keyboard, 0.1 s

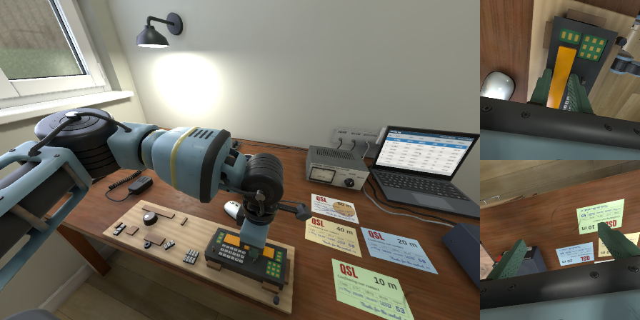R 381 244 55, 0 100 0, -95 0 31, 110. L 39 383 219, -1 100 1, -33 0 -94, 27. Base. Camera 437, 0 53 85, 100 0 0

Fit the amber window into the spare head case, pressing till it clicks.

L> a2 r3 w1
